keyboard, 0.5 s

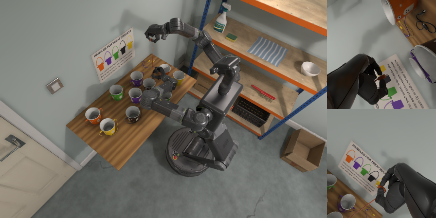R -35 810 1018, -28 95 14, -85 -31 42, 0, tips 18 35 107, 19 54 108, 7 45 63, -10 43 56, -22 42 51. L -21 1119 1017, -95 18 25, -25 0 -97, 4, tips 18 -33 107, 19 -60 107, 6 -43 74, -10 -40 66, -21 -39 59. Base. Camera 2143, 6 85 52, 100 -7 0

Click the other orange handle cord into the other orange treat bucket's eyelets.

L> x4 thumb 0 -1 -1 index 0 3 0
